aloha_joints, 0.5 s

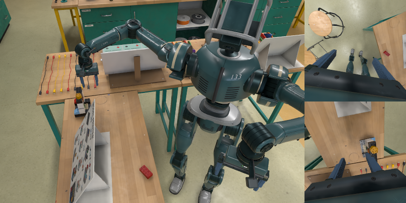R joints 63 115 -70 91 -80 85 -61, 221 -651 233, 0 -1 -100, 62 -78 1, 61. L joints 116 27 -101 73 -68 98 -135, 529 160 371, 0 0 -100, 0 -100 0, 110. Torso joints 492. Base. Camera 969 69 1044, -66 -30 -69, -43 90 1
[2.027, 0.480, -1.760, 1.272, -1.193, 1.716, -2.360, 1.00, 1.103, 2.001, -1.226, 1.590, -1.394, 1.483, -1.056, 0.56, 0.492, 0.000, 0.000, 0.000]

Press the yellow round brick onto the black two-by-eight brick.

[2.027, 0.480, -1.760, 1.272, -1.194, 1.716, -2.360, 1.00, 1.105, 2.061, -1.217, 1.698, -1.371, 1.487, -1.005, 0.59, 0.492, 0.000, 0.000, 0.000]
